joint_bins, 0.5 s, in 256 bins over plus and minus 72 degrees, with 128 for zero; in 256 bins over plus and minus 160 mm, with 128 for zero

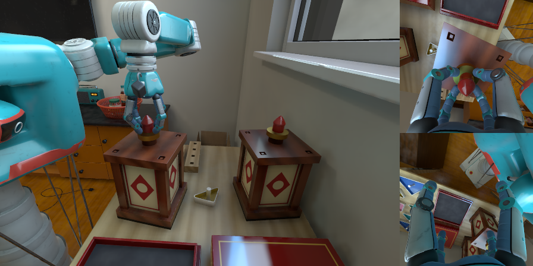R joints 109 40 -54 124 122 -98 18, 245 -66 342, 0 0 -100, -9 100 0, 126, tips 0 -73 123, 72 0 123, 0 72 123, -72 0 123. L joints 86 74 -60 133 -73 93 -15, 331 237 245, 0 0 -100, -7 -100 0, 37, tips 0 25 123, 25 0 123, 0 -25 123, -25 0 123. Torso joints 379. Base. Camera 646 -58 427, -45 78 -43, 86 51 2

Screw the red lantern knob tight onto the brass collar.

128 128 128 128 128 128 128 255 128 128 128 128 128 128 128 128 128 128 128 128 135 130 120 128 129 124 226 75 128 128 128 128 128 128 128 128 128 128 128 128 128 128 128 128
